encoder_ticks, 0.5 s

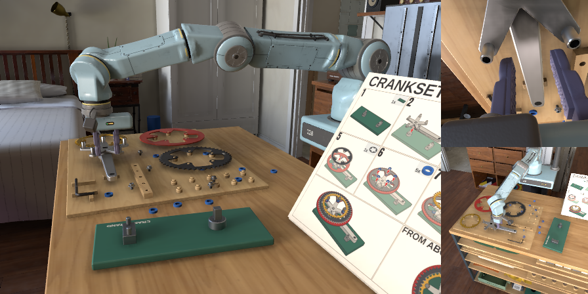R joints -2 80 -26 28 0 89 53, 785 -46 885, 0 0 -100, -100 0 0, 32. Torso joints 581. Base. Camera 822 866 1156, -34 -89 -29, -93 35 1
2029,2958,1757,2366,2046,3063,2655,32,581,0,0,2048

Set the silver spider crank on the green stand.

2030,2985,1761,2361,2054,3036,2668,32,581,0,0,2048
